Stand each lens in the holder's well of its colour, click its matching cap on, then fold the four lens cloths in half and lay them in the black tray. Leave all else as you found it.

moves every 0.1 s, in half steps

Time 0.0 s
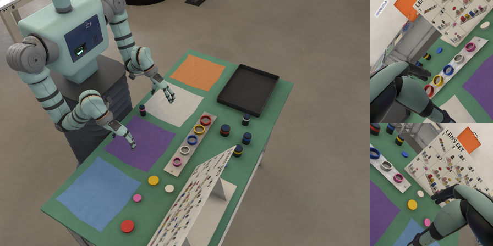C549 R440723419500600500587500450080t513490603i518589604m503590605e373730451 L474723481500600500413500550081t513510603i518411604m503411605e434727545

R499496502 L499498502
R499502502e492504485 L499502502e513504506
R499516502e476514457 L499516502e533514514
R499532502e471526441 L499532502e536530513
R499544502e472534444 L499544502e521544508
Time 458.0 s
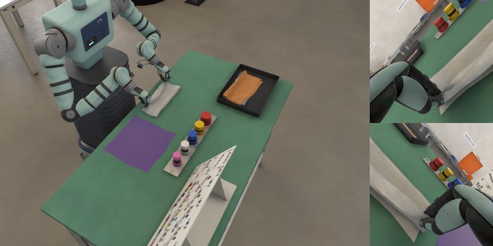C549 R451762507515599493589483457000t513528604i517539604m504537605e365746479 L473762553515599493411517543000t513474604i517462604m504463605e450745638

R488510505e489502499 L488512507
R491508505502500501500 L488508505501500503500
R493506505 L491506505
R494504504
hold
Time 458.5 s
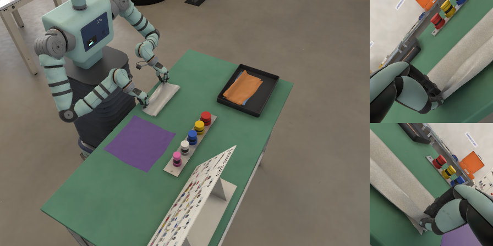C549 R448765508514599494589484457000t513528604i517539604m504537605e363747479 L471765555514599493411515543000t513474604i517462604m504463605e449746640

L497498501
hold
hold
R494496504499502502500 L497498501500502500500
R490498506 L496498503
R490498506501504503500 L496498503502504501500
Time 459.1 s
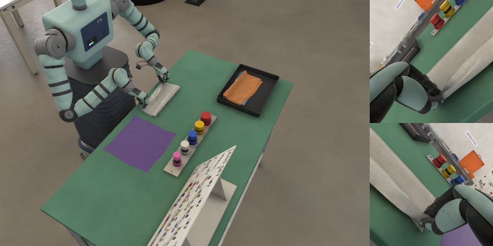C549 R447765509513599493589485456000t513528604i517539604m504537605e363748480 L471765555513599493411515543000t513474604i517462604m504463605e449746640

R491498505 L496498503501504503500m500502499
R494498504500502500500t500507498i501497499m499501499 Lt500493499i500501500m500499500
R496498503500502500500t500504499i501504500m499508500 L497498501500502500500t500495500i501494501m499492500
R497498501t500501500i501510501m499512500 Lt500497501i501487503m499489501
Ri500511501m500511501 Li500489501m499488500
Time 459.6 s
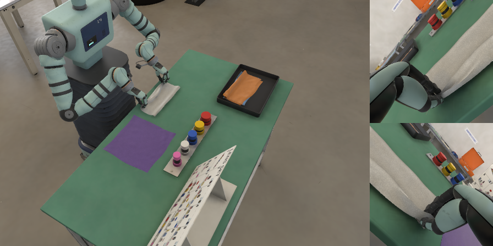C549 R446765509512599493588486454001t513530604i518543605m503543604e362749482 L470765555512599493412514546001t513472604i518459605m503457605e449745641

Lt500499500i500488500m500493500
Ri500503500 Li500493500m500497500
Li500498499
Rt500497501i500502500m500503500 Lt500503500i500499500m500497500
Rt500496500i500503500m500504500 Lt500504500i500498499m500496500
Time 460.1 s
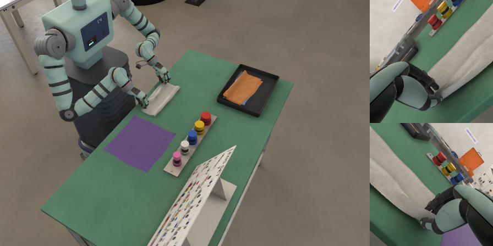C549 R446765509512599493588486454009t513529604i518550605m503550605e362749482 L470765555512599493412514546009t513471604i518449605m503450605e450745641

Lt500503500i500498500m500497500
Rt500495500i500505500m500505500 Lt500505500i500495500m500495500
hold
hold
Lt500502500
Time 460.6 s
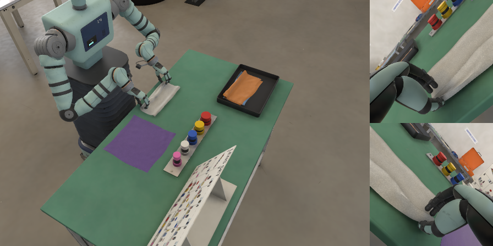C549 R446765509512599493588486454021t513523605i518557605m503556605e362749482 L470765555512599493412514546021t513477604i518444605m503444605e450745641

hold
Rt500497500i500502500m500502500 Lt500503500i500498500m500498500
hold
Rt500498500 Lt500502500
R497496501 L499494502e507496499
R497494501t500499500i500501500m500501500 Lt500501500i500499500m500499500e507496499
R499490502 L498490499
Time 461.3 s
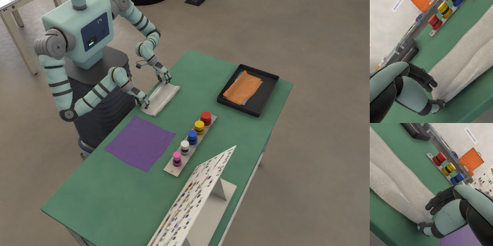C549 R446765509512599493588486454026t513520604i518559605m503558605e362749482 L470765555512599493412514546026t513480604i518442605m503442605e450745641

R500486500i500501500m500502500 L498486499t500501500i500499500m500498500
R498484499t500499500i500501500m500501500 L499484502t500501500i500499500
R497482501t500498500i500501500m500501500 L499482502t500502500i500499500
R500480500i500501500m500501500 L500480500i500499500
R505480498i500501500 L504480497i500498500m500499500
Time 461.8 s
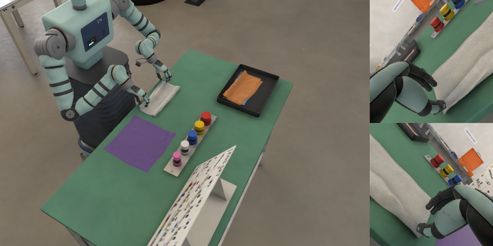C549 R446761509512599493588486454029t513518604i518560605m503560605e364749483 L471761555512599493412514546029t512482604i518440605m503440605e450745640

R510480494i500501500m500501500 L510482494i500499500
R515482492t500499500i500501500m500501500e520492492 L514482489t500501500i500499500
R521486488501500503500 L520484487501500503500
R524490483504500506500 L525490485504500506500
R528494480505500509500 L528496483505500509500e523486476
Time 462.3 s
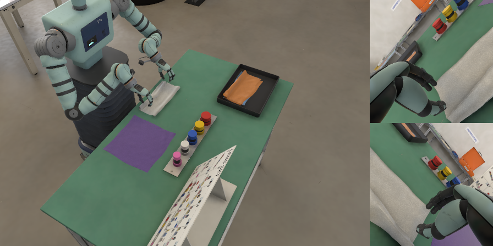C549 R451758506510599495588489454031t512517604i518561605m503561605e369748482 L476758552510599495412511546031t512483604i518439605m503439605e453744635

R528498480506500510500 L528498483506500510500
R525500481506500510500 L528500484506500510500
R520502485505500509500 L522502486505500509500
R514500489504500506500 L515500492504500506500
R507498495 L509498495
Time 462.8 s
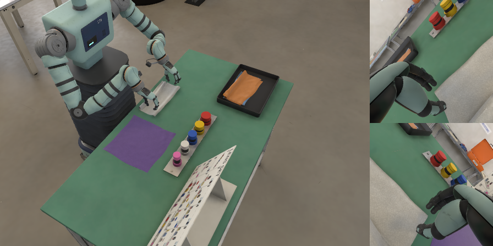C549 R458759502500600500589499454031t512517604i518561605m503561605e376745482 L482759548501600500411501546031t512483604i518439605m503439605e458741629

R503498499502502501500 L502498496499500502500
hold
R498496499500500500500 L499496502
hold
hold
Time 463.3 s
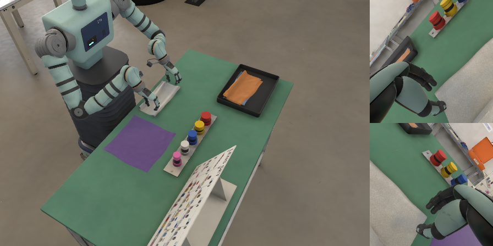C549 R459759501500600500588500453031t512517604i518561605m503561605e376745482 L483759548500600500411500546031t512483604i518439605m503439605e458741629

hold
R499502502 L497502501
R498506504 L500506500
R497514501 L502512501500502500500
R497520501498502499500 L502520501
R498522504 L503524499500502500500
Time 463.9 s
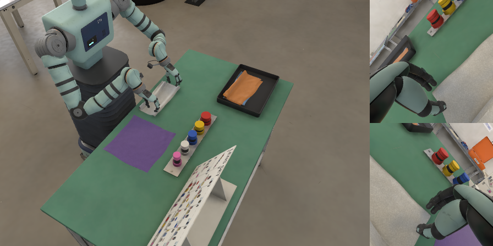C549 R459762502500600500588500453031t512517604i518561605m503561605e375745482 L484762548500600500412500547031t512483604i518439605m503439605e458741630

R498522504500502500500 L501522498500502500500
R498518499 L500518500
R497514501 L500514500
R497510501 L500510500
R499508502e499496493 L498506499
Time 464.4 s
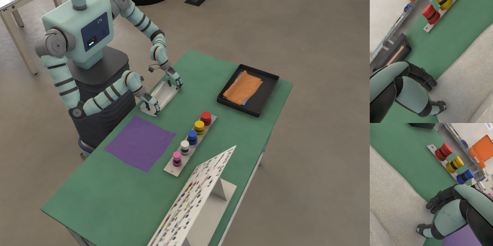C549 R458768502500600500588500452031t512517604i518561605m503561605e374746482 L484768548500600500412500548031t512483604i518439605m503439605e457742631

R500504500 L497504501
R498502499
R497500501 L497500501
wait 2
Rt500505500i500495500m500495500 Lt500496500i500506500m500504500
hold
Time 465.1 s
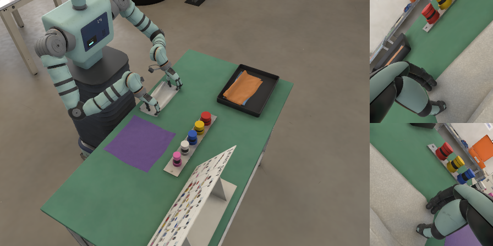C549 R459768502500600500588500452029t513519604i518560605m503560605e374746481 L484768548500600500412500548029t512481604i518440606m503440605e457742632

Ri500495500m500495500 Lt500496500m500504500
Rt500505500i500494500m500495500 Lt500496500i500507499m500504500
Rt500504500i500494500m500495500 Lt500496500i500507499m500504500
Rt500504500i500494500m500495500 Lm500504500
Rt500504500i500493500m500494500 Lt500496500i500506500m500504500
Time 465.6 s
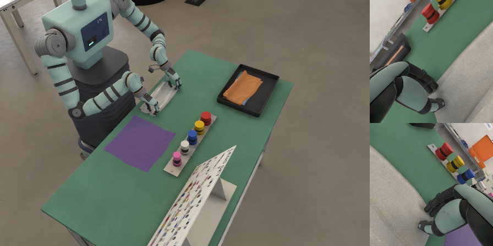C549 R459768502500600500588500452016t513524605i518553606m503553605e373746481 L484768548500600500412500548019t512477604i518447605m503445605e457742632

Rt500505500i500494500m500495500 Lt500496500i500505500m500505500
Rt500505500i500493500m500494500 Lt500496500i500505500
Rt500506500i500493500m500494500 Lt500495500i500507500m500505500
Rt500506499i500492499m500494499 Lt500494500i500507500m500505500
Rt499506500i500492498m500494500 Lt500494500i500503499m500505500
